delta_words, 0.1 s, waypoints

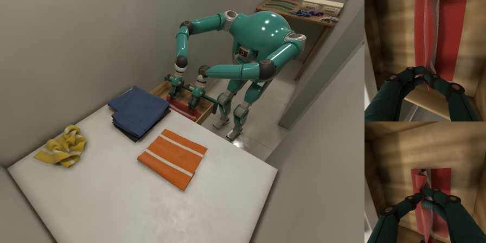R -40 732 836, -21 94 -27, 56 34 76, 0, tips 0 -14 145, 12 3 146, -12 0 140. L 82 732 738, -23 93 -30, 56 38 74, 0, tips 0 5 145, 12 -8 146, -12 -9 146. Base. Camera 1490, 2 76 65, 100 -2 0

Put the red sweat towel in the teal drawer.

R right 10 down 15 away 10t500503499i500499500m500497499 L right 10 down 15 away 10t500474483i500521489m500520489 B499500500
